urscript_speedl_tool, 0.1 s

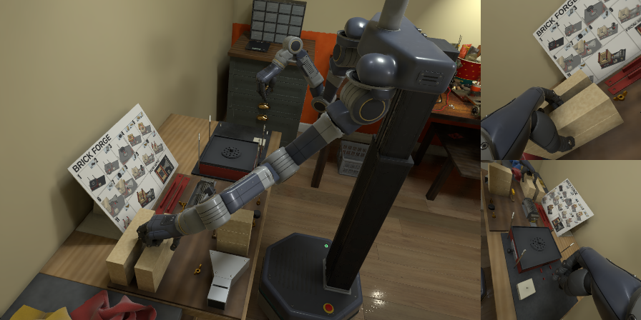R 150 578 1246, 0 100 0, -88 0 -47, 0, tips 15 53 120, 24 48 124, 5 39 118, -10 43 56, -22 42 51. L -170 733 580, -21 98 4, 96 21 -19, 63, tips 15 -8 125, 24 -86 126, 6 -86 125, -10 -40 66, -22 -39 60. Base. Camera 832, 5 59 80, 100 -8 0

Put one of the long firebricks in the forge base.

speedl(in_tool([0.000, 0.000, 0.000, 0.00, 0.00, 0.00]), a=5) # right
rq_move(255) # right
set_thumb([0.000, 0.000, 0.000]) # right
set_index([0.000, 0.000, 0.000]) # right
set_middle([0.000, 0.000, 0.000]) # right
set_ring([0.000, 0.000, 0.000]) # right
set_little([0.000, 0.000, 0.000]) # right
speedl(in_tool([0.000, 0.000, 0.000, 0.00, 0.00, 0.00]), a=5) # left
rq_move(109) # left
set_thumb([0.000, 0.000, 0.000]) # left
set_index([0.000, 0.000, 0.000]) # left
set_middle([0.000, 0.000, 0.000]) # left
set_ring([0.000, 0.000, 0.000]) # left
set_little([0.000, 0.000, 0.000]) # left
set_base([0.000, 0.000, 0.00])
